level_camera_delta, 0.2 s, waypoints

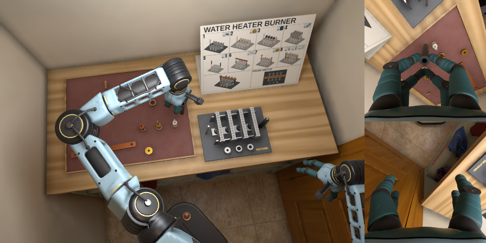R 462 942 88, 0 100 0, -68 0 73, 112, tips 19 -66 131, 19 66 131, -19 66 131, -19 -66 131. L -16 896 353, 0 100 1, -50 0 -87, 13, tips 18 13 130, 19 -15 131, -19 -6 131, -19 5 131. Base. Camera 1077, 0 95 30, 100 0 0

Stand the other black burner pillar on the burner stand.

R500500500500500500500 L557472456499453500487t500494498i500510497m500512494r500488494 B500500500
